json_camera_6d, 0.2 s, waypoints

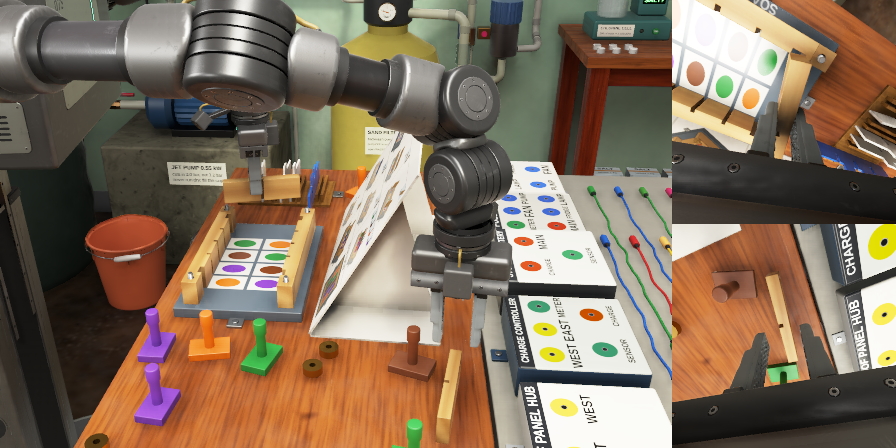R 148 133 871, 2 89 46, 97 10 -23, 34. L -142 -69 1256, 2 89 46, -15 -45 88, 15. Base. Camera 624, -2 -89 -45
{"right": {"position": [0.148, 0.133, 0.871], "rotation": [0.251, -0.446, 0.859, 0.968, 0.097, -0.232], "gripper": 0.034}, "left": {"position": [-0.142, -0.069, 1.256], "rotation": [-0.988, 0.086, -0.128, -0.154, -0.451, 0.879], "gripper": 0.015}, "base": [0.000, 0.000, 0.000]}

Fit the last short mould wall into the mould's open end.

{"right": {"position": [0.148, 0.133, 0.871], "rotation": [0.251, -0.446, 0.859, 0.968, 0.097, -0.232], "gripper": 0.034}, "left": {"position": [-0.142, -0.058, 1.254], "rotation": [-0.999, -0.002, 0.043, 0.039, -0.459, 0.887], "gripper": 0.000}, "base": [0.000, 0.000, 0.000]}
